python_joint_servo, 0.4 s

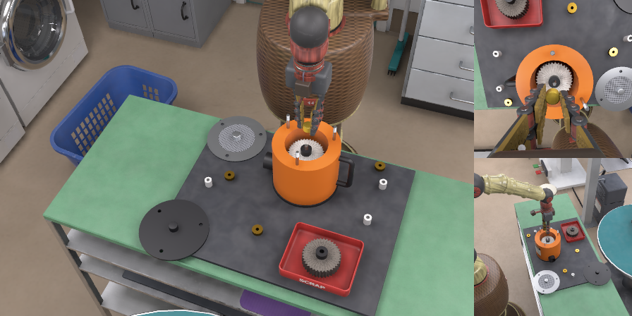R joints 2 1 29 97 1 53 14, 541 -13 1103, 0 1 -100, -29 -96 -1, 21. Torso joints 266. Base. Camera 1472 -17 2124, -62 -12 -78, -10 99 -7
arm.servo_j([0.034, 0.013, 0.505, 1.688, 0.019, 0.931, 0.251])
arm.gripper.move(0.021)
torso.move(0.266)
base.move(0.000, 0.000, 0.000)

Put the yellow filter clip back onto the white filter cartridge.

arm.servo_j([0.035, 0.051, 0.558, 1.706, 0.011, 0.821, 0.253])
arm.gripper.move(0.000)
